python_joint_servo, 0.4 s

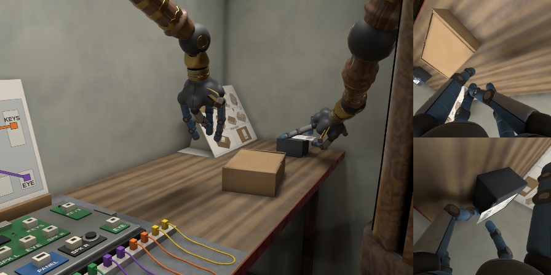R joints 11 28 55 49 32 -35 -76, 748 -666 81, 76 -22 -61, 59 -17 79, 29, tips 0 -24 179, 145 0 158, 0 24 179, -146 0 157. L joints 18 72 -123 88 55 -42 39, 646 -72 180, 21 -27 -94, -58 74 -34, 0, tips 0 -27 161, 32 -5 189, -1 -35 190, -32 -3 189. Torso joints 617. Base. Camera -224 484 401, 82 -53 -22, -54 -84 1
right.servo_j([0.197, 0.480, 0.963, 0.856, 0.560, -0.618, -1.321])
right.gripper.move(0.029)
right.move_thumb(0.000, -0.024, 0.179)
right.move_index(0.145, 0.000, 0.158)
right.move_middle(0.000, 0.024, 0.179)
right.move_ring(-0.146, 0.000, 0.157)
left.servo_j([0.319, 1.257, -2.141, 1.542, 0.954, -0.733, 0.687])
left.gripper.move(0.000)
left.move_thumb(0.000, -0.027, 0.161)
left.move_index(0.032, -0.005, 0.189)
left.move_middle(-0.001, -0.035, 0.190)
left.move_ring(-0.032, -0.003, 0.189)
torso.move(0.617)
base.move(0.000, 0.000, 0.000)

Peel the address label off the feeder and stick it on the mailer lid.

right.servo_j([0.192, 0.483, 0.963, 0.864, 0.540, -0.623, -1.299])
right.gripper.move(0.011)
right.move_thumb(0.000, -0.018, 0.177)
right.move_middle(0.000, 0.015, 0.175)
right.move_ring(-0.145, 0.000, 0.159)
left.servo_j([0.318, 1.257, -2.141, 1.541, 0.954, -0.732, 0.686])
left.move_thumb(0.000, -0.028, 0.160)
left.move_middle(-0.001, -0.033, 0.189)
